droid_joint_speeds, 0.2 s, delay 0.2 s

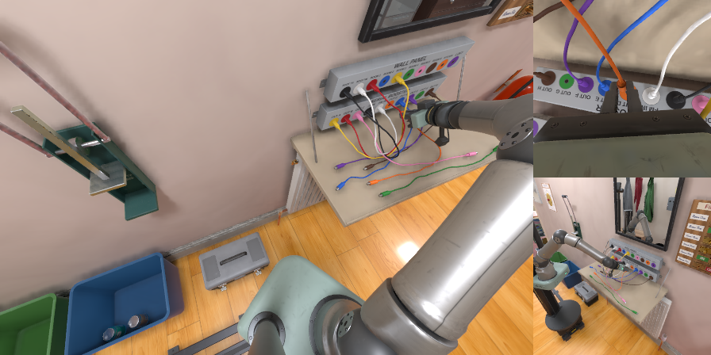R joints 3 44 5 81 64 32 -113, 773 120 961, 56 52 -64, -80 54 -26, 12. Torso joints 479. Camera -12 190 1475, 42 31 -85, 59 -81 0

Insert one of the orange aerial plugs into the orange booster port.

[-0.01, 0.01, 0.00, -0.02, -0.02, 0.01, 0.01, 1.00, 0.000]
